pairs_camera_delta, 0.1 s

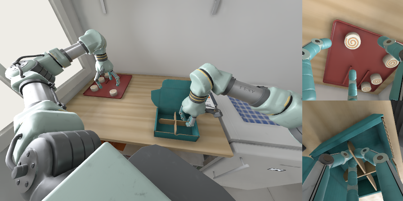R 176 100 489, 1 73 69, -91 29 -29, 1, tips 0 -7 146, 10 5 146, -6 3 146. L -263 -114 645, 0 72 70, -75 46 -48, 95, tips 0 60 147, 46 -27 146, -46 -27 146. Base. Head 36 44. Camera 1331, 0 -72 -70

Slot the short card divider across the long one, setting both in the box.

R: position x=+0 y=+9 z=+9 rotation rx=+0.1 ry=+0.0 rz=+0.0 grip=-1 thumb thumb_x=+0 thumb_y=+6 thumb_z=-4 index index_x=-9 index_y=-5 index_z=-5 middle middle_x=+9 middle_y=-5 middle_z=-5 | L: position x=+0 y=+0 z=+0 grip=-19 thumb thumb_x=+0 thumb_y=-8 thumb_z=+0 index index_x=-10 index_y=+6 index_z=+0 middle middle_x=+10 middle_y=+6 middle_z=+0 | base forward=+0 left=+0 turn_left=+0.0 | head pan=-0.1 tilt=+0.0
